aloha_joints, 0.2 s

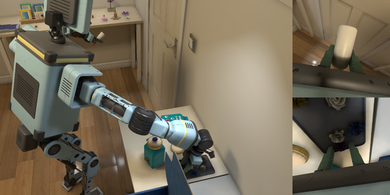R joints 87 84 -96 50 -72 85 -2, 256 -732 23, -30 20 -93, -58 -82 1, 38. L joints 55 65 -32 120 44 -57 36, 568 339 189, 79 -15 -60, -19 -98 -1, 35. Torso joints 439. Base. Camera -420 -1134 1139, 54 53 -65, 71 -70 1
[0.955, 1.134, -0.551, 2.091, 0.759, -0.994, 0.620, 0.32, 1.523, 1.462, -1.678, 0.881, -1.255, 1.486, -0.034, 0.34, 0.439, 0.000, 0.000, 0.000]

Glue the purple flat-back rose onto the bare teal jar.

[0.955, 1.134, -0.551, 2.092, 0.759, -0.993, 0.621, 0.30, 1.516, 1.457, -1.680, 0.875, -1.249, 1.477, -0.038, 0.34, 0.439, 0.000, 0.000, 0.000]
